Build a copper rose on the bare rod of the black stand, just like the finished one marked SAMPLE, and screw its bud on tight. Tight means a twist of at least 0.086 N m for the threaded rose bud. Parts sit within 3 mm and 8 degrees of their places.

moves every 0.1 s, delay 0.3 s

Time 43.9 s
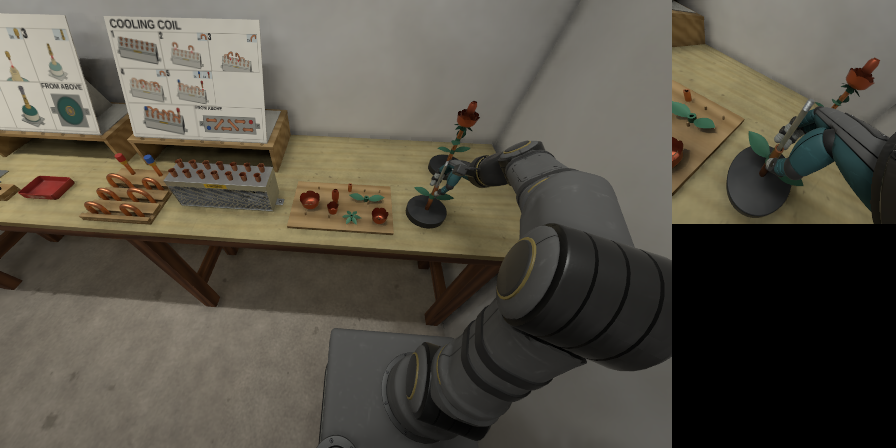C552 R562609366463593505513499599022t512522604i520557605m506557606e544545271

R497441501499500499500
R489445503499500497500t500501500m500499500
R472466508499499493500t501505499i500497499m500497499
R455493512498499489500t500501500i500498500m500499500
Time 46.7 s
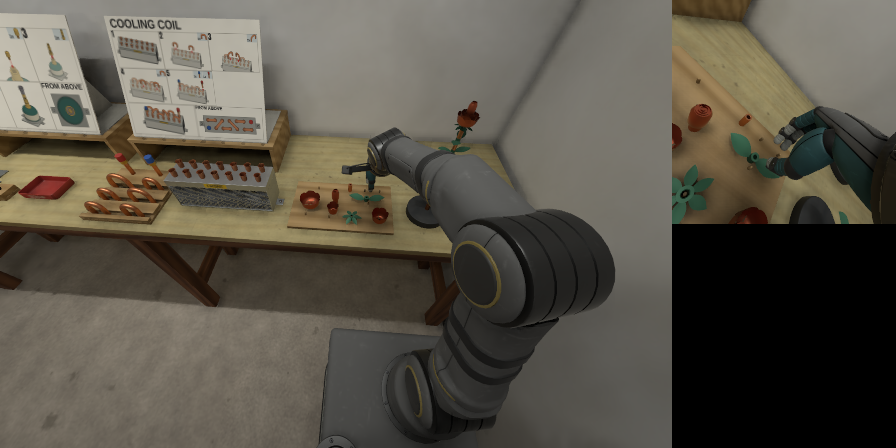C552 R522616376500600500510500600019t512523604i520555605m506555606e537546277

R498523501
R499520500
R499512500
hold
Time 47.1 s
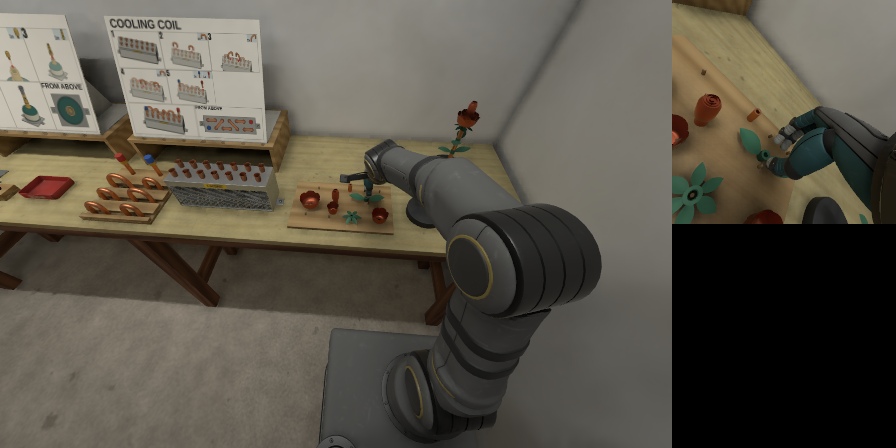C552 R521623376500600500510500599019t512523604i520555605m506555606e537547279

hold
Rt500502500i500497500m500496500
Rt500504500i500495500m500494500
Rt500504500i500495500m500494500
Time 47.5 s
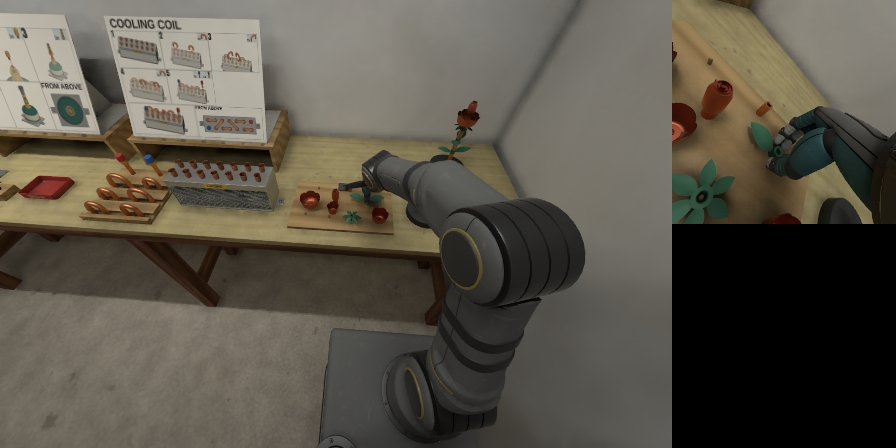C552 R520629377500600500510500600019t512523604i520555605m506555606e536547281

Rt500504500i500494500m500494500
Rt500504500i500494500m500494500
Rt500503500i500494500m500498499
Rt500502499i500498499m500498498
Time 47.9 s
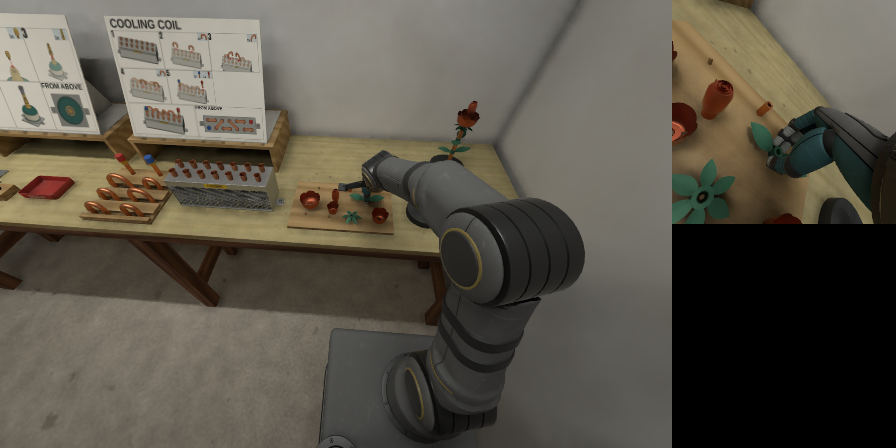C552 R520629377500600500510500600013t513526604i520551606m506550606e536547281

R501500500t500507498i499498499m499496498
Rt500509497i499498498
Ri499497499
Rt500508498
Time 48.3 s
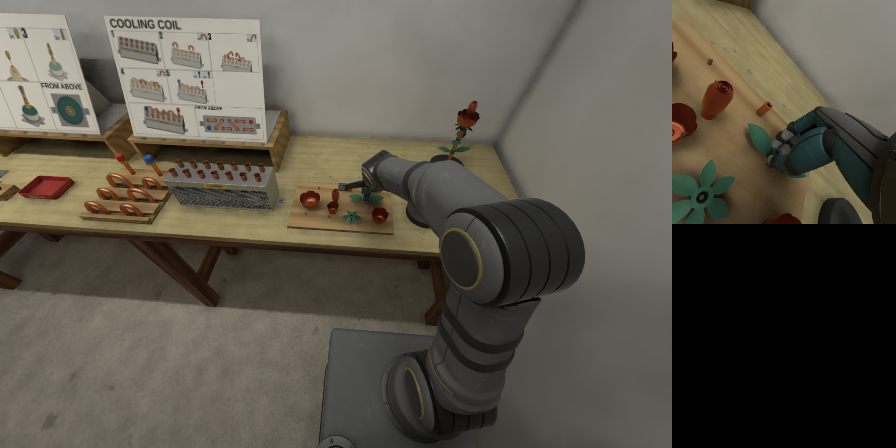C552 R520629377500600500510500600008t513526605i520547606m506547606e536547281

hold
Rt500506499
Rt499505499m500497499
R501499500
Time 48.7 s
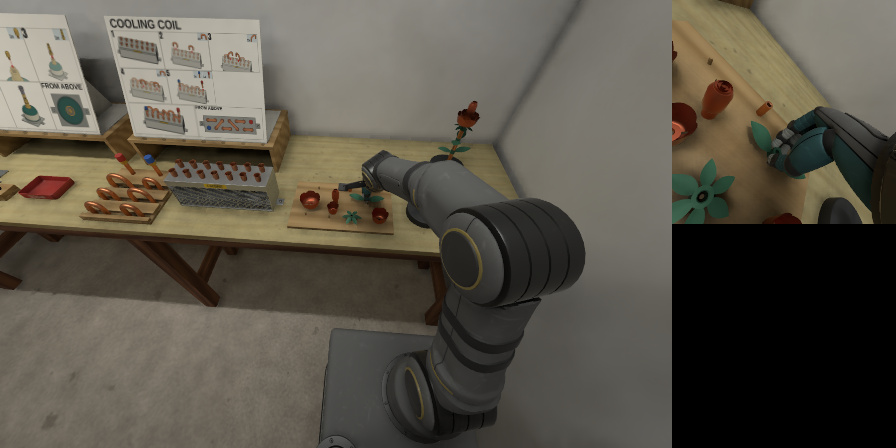C552 R520629376500600500510500600007t513528604i520547606m505547606e536547281

R501493500i500497499
R501484500
R502471500500499500500
R503461500
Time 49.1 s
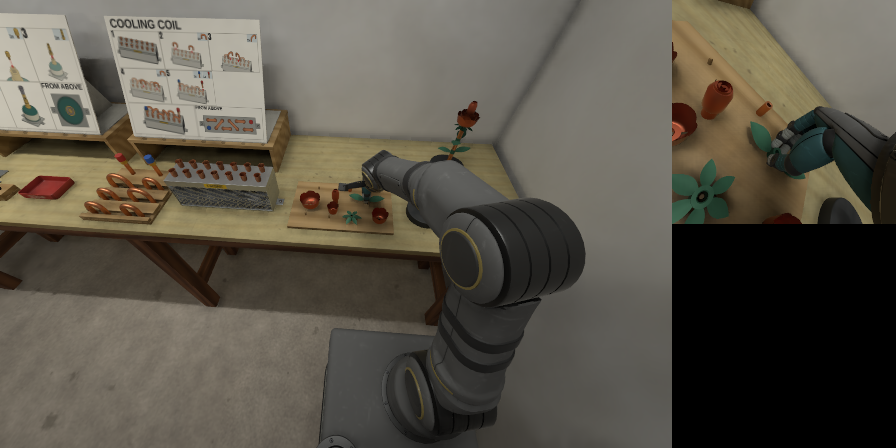C552 R520628376500600500510500600007t513527605i520547606m505547606e536547281

R510452498500495500500
R520449496500491500500
R531450493500486500500
R538454491500483500500
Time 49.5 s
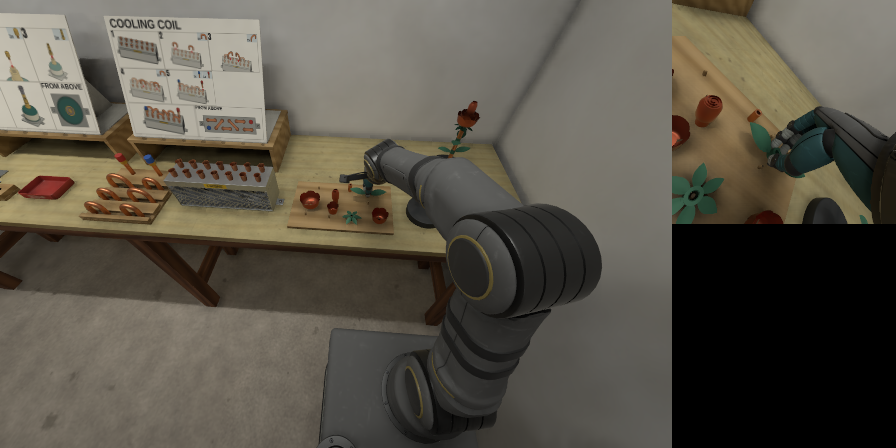C552 R520622376500600500510500600007t513527605i520547606m505547606e537546278

R543458490500480500500t501507498i499497499
R544460490500479500500m500496498
R545461490500479500500t501508498i499496499
R546462490499479500500
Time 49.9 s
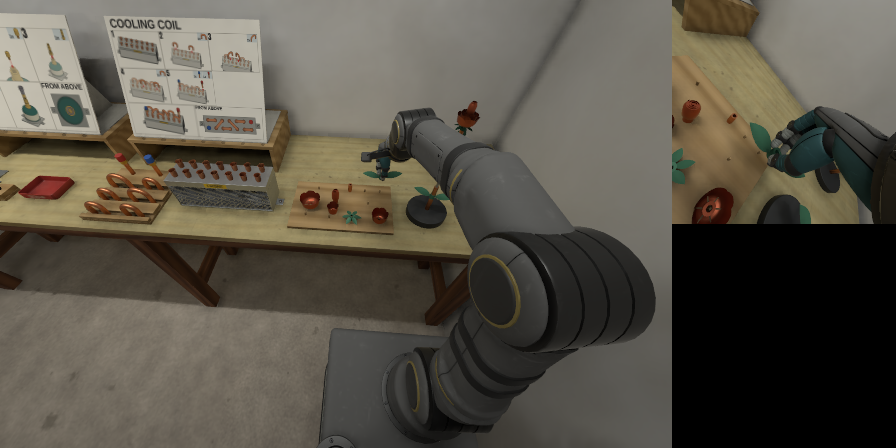C552 R528605375500600500498500600007t512527605i520547606m505547606e539544271

R546467489499479499500i499496498
R546474489500479500500t500507498
R541484491500481500500
R534491493500485500500
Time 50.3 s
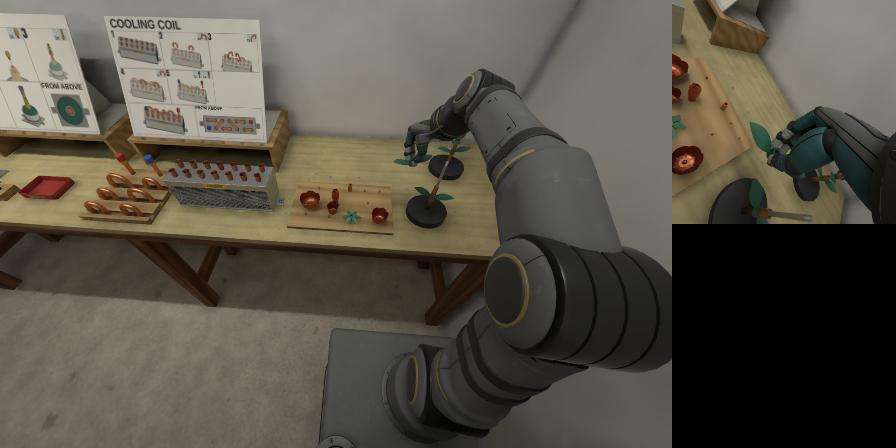C552 R545589370500600500471500596007t513528605i520547606m506547606e541544270

R521497496500490500500
R510499498t500506498i500497499m500497499
hold
R501500500
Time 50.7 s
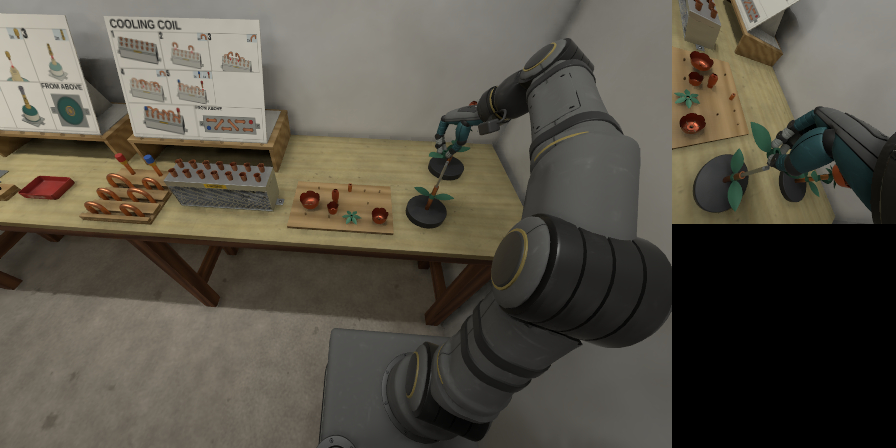C552 R560582367500600500449500586007t513527605i520547605m506547606e545546275

hold
R500501500t501506499
R499505500502500500500
R498509499504500500500
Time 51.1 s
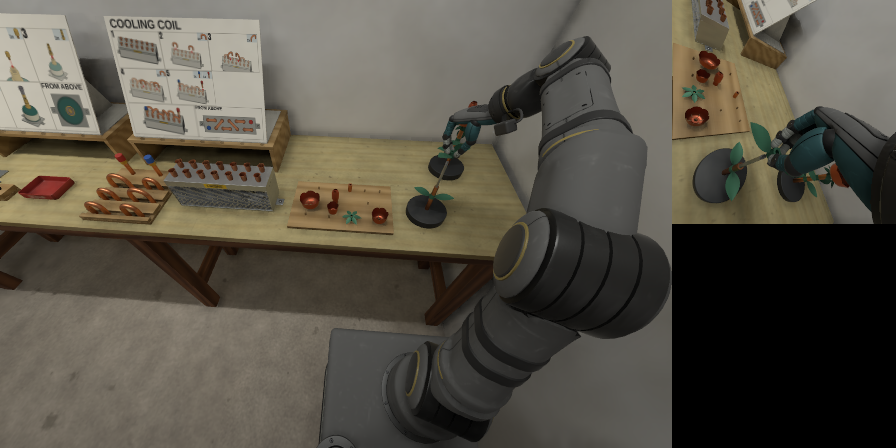C552 R562581366500600500446500584007t513527604i520546605m506547606e546546276

R499509499504500500500
R500506499
R500504500
R501503501
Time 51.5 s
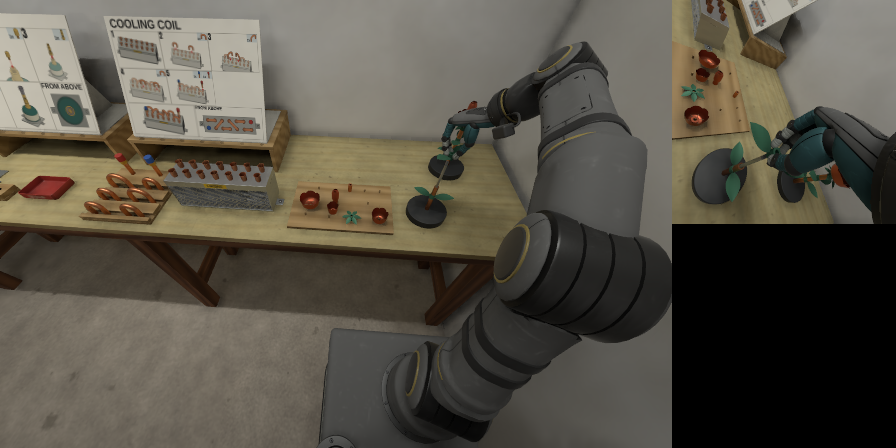C552 R562583366500600502446498584007t513527605i520546605m506547606e546546275

R500503501
R500504501
R500503500
hold
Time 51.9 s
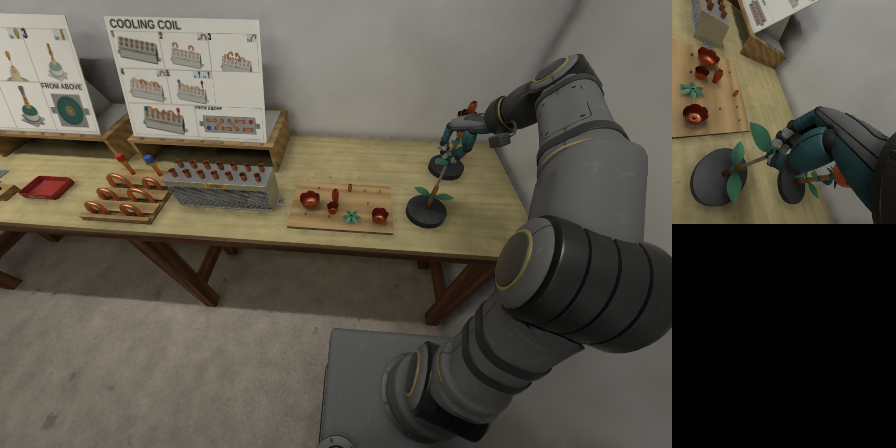C552 R562585366500600504446496584007t513527605i521546605m506547606e545545273

hold
hold
hold
hold
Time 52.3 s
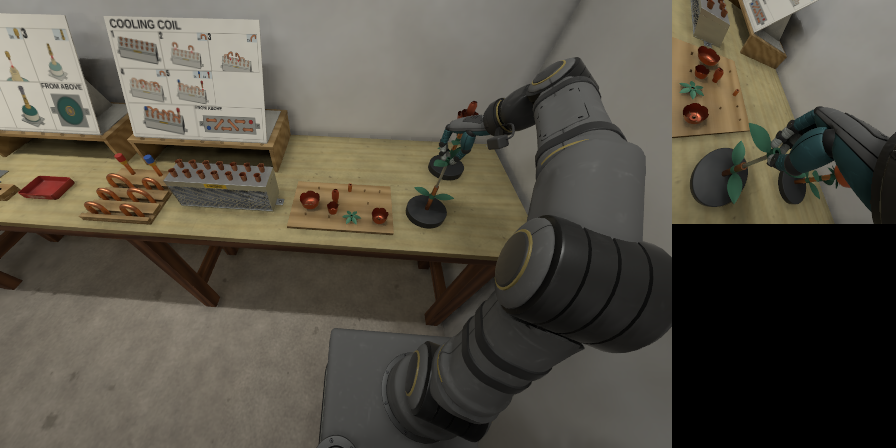C552 R562586366500600504446496584007t513527605i520546605m506547606e545545273

R500500500
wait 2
R500505500498500503500
R501512501495500507500
R502519501491500512500
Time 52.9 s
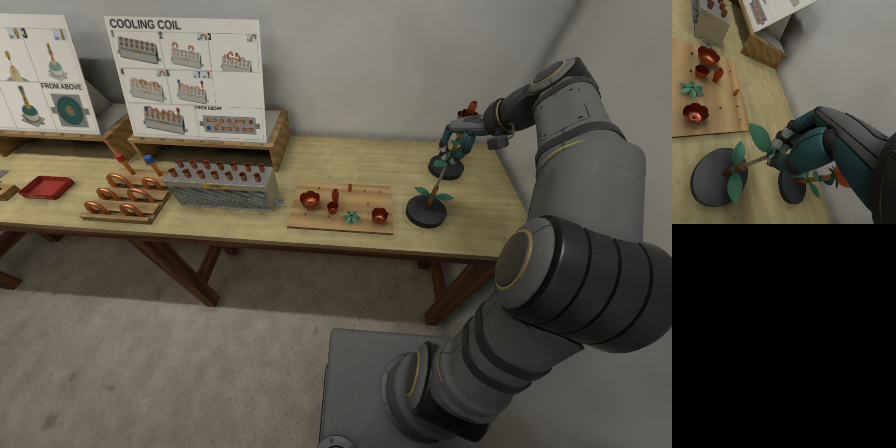C552 R562586366500600504446496584007t513527605i520546605m506547606e545545273

R503524502488500515500t502507498
R503526502487500517500
R503527502487500517500t502508497i499497499m499495497
R502525502489500514500t501507498m499496498e518512520
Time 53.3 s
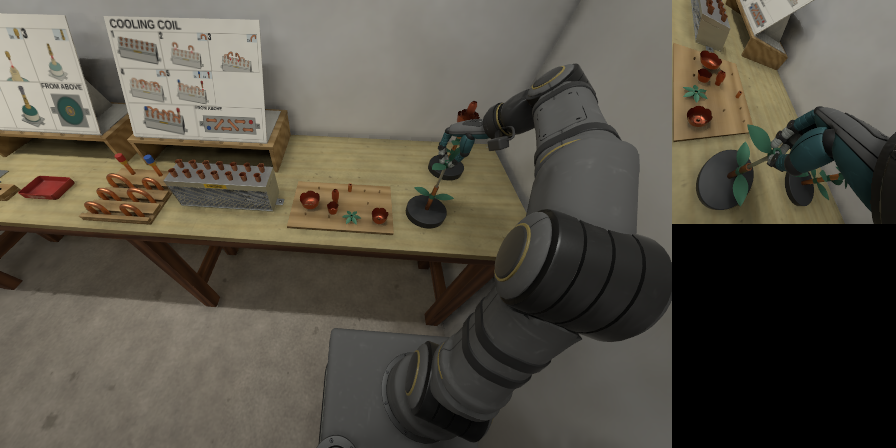C552 R561589366493600499446497584007t513527605i520546605m506547606e547546276

R502524501492500511500t501505498i499498499e515511515
R501520500495500507500t501506498i499497499e510507509
R500516500
R500509500
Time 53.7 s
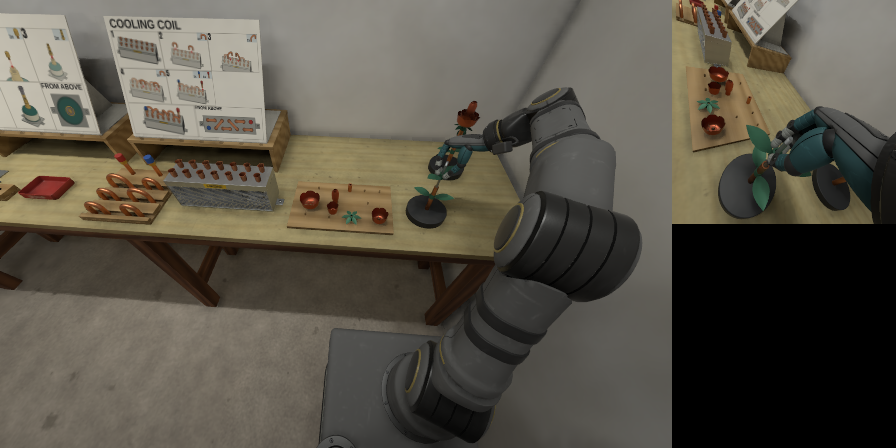C553 R562597366476596486446499584007t514528604i520547605m505547606e552550285

Rt501507498
Ri499496499
R500501499
hold
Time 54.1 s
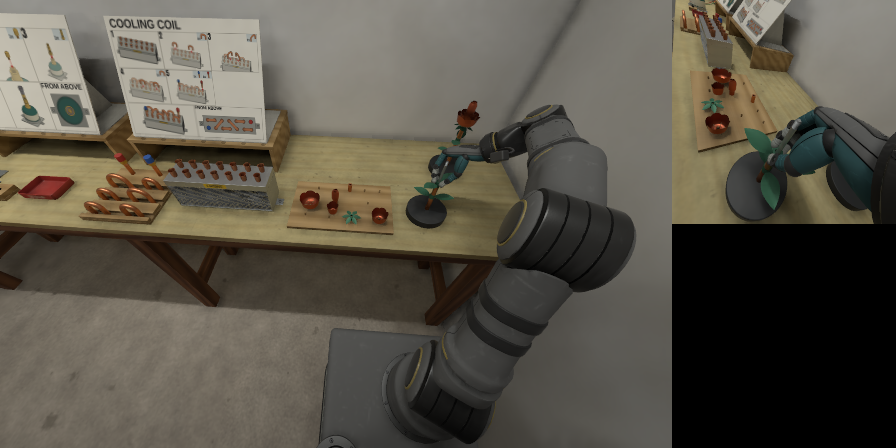C553 R562604366468593480446500584007t514528604i520547605m505547606e555552288

Rt500507498
Rt500506499i499497499m500497499
Rt500502500i500499500m500499500
Rt500499500i500501500m500501500
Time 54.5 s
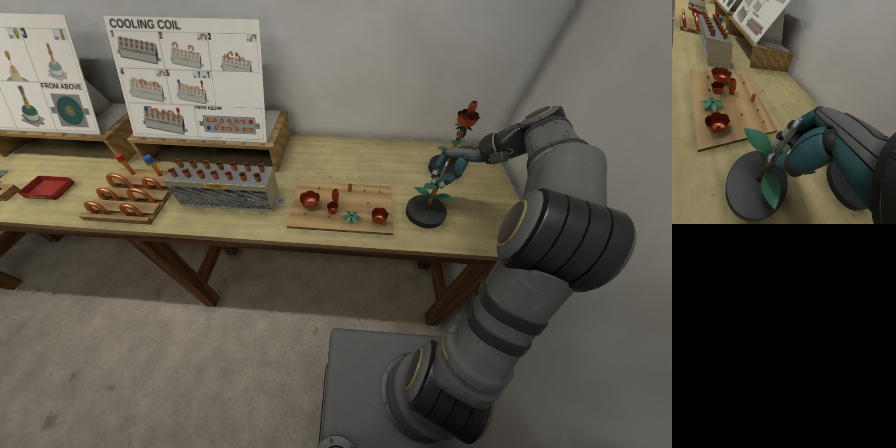C553 R562604366468593480446500584007t514528604i520547606m505547606e555552288

Ri500501500m500501500
Rt501498500i500502500m500502500
Rt501497500i500503500m500502500
Rt500494500i500507500m500507500
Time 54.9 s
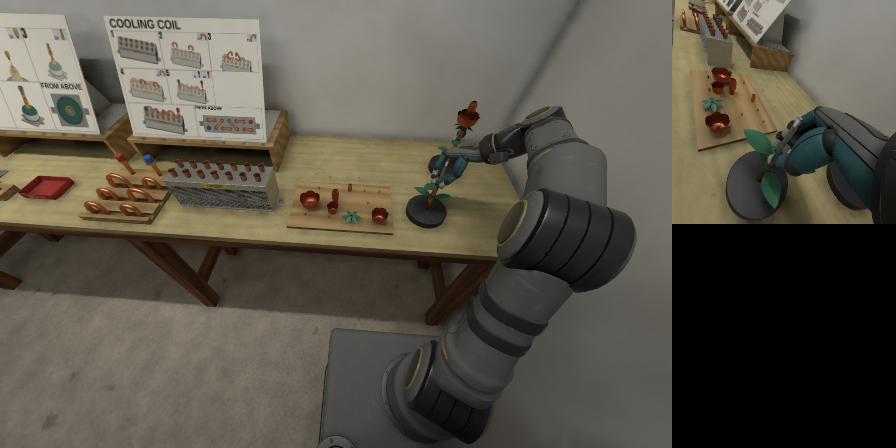C553 R562604366468593480446500584008t513527605i520548606m505548606e555552288

Ri500508500m500508499
Rt499498500m500505500
Rt500501500i500502500m500502500
Rt500501500
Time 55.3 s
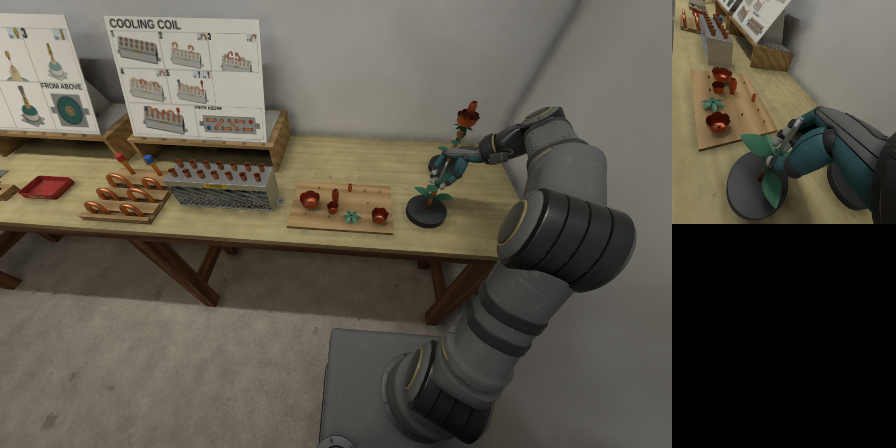C552 R562604366468593480446500584016t514523604i520551606m505552606e555552288

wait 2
Rt500505500i500493500m500494500
hold
Rt500505500i500493499m500494499
Rt500504500i500493499m500494499
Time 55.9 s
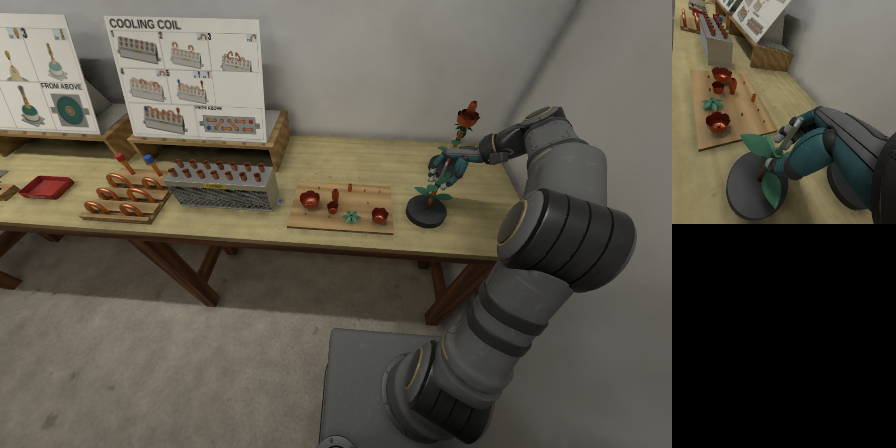C552 R562604366468593480446500584022t513522604i520556606m505557606e555552288

Rt500504500i500494500m500495500
Rt499500500i500495500m501500500
Rt500503499i499499499m500499499
Rt500508497i499499498m500497498
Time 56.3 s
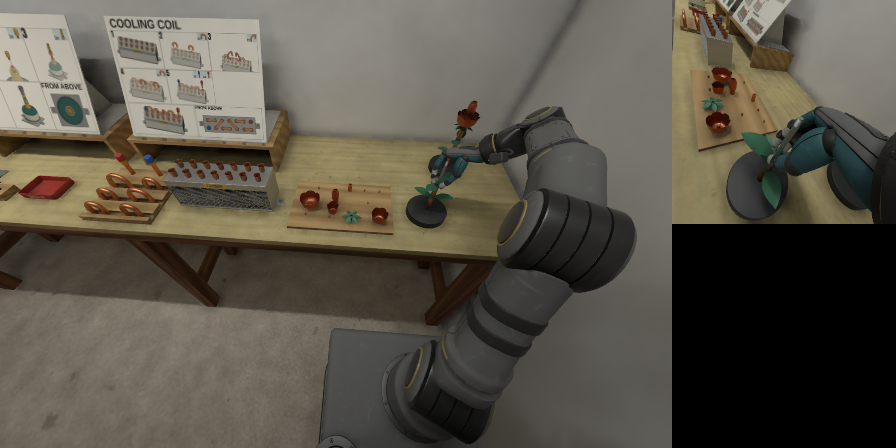C552 R562604366468593480446500584009t513527605i520547605m505549605e555552288

Rt501507498
Rt500505499m500497499
Rt500504499i499498500
hold
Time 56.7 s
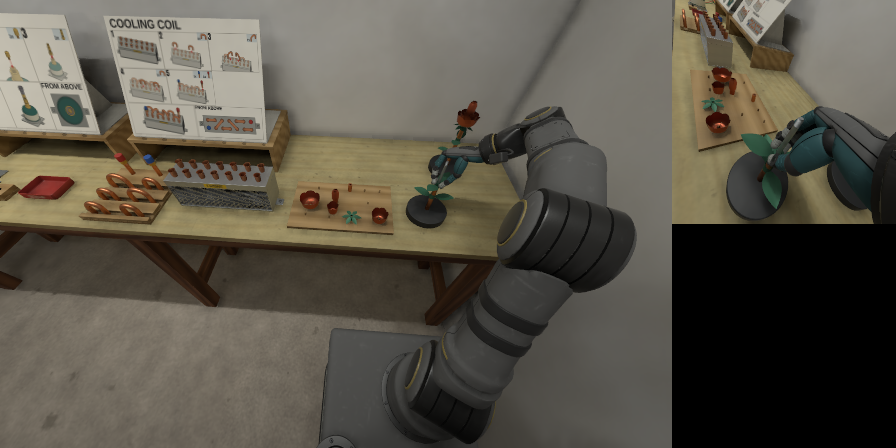C552 R562604366468593480446500584007t513528604i520546605m505549605e555552288

hold
R501500500500505500500
R501500500500510500500
R501499500500513500500
R501500500500513500500
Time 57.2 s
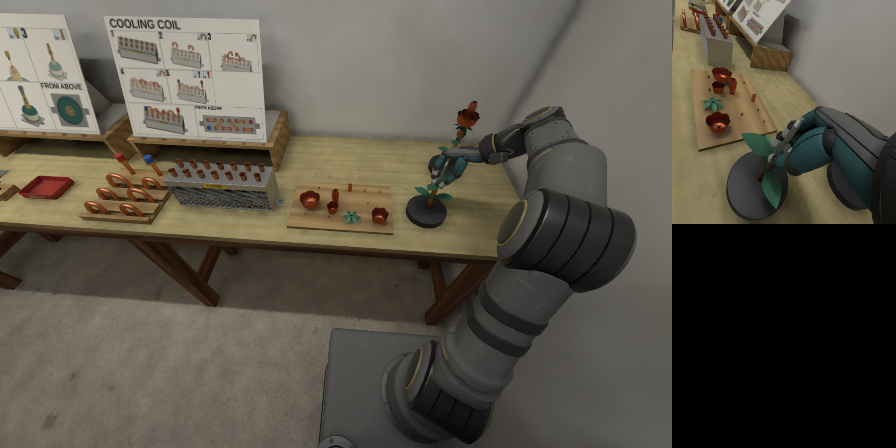C552 R562604366468593480446500584007t513528604i520546605m505549605e555552288

R501500500500509500500
hold
hold
hold
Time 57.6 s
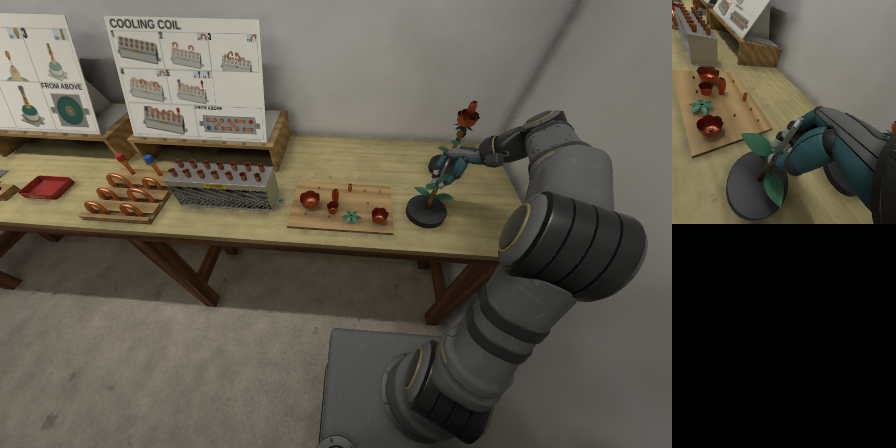C552 R562604366466593484458500591008t513528604i520546605m505549605e553550284

Rt500502499i500499499m500499499
Rt500501500i500499500m500499500
Rt500499500i500501500m500501500
Rt500498500i500502500m500502500
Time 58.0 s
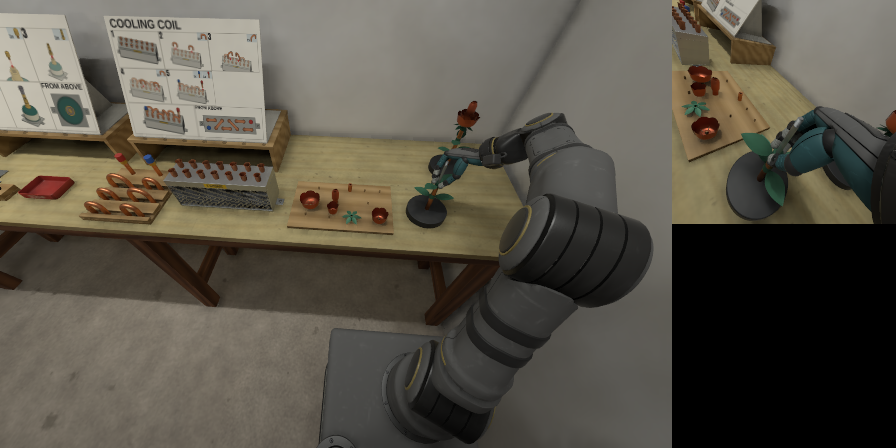C552 R562604366465593486461500592008t513528604i520546605m505549605e553549283

Rt500498500i500503500m500503500
Rt500497500i500503500m500503500
Rt500495500i500508500m500505500
Rt500497500
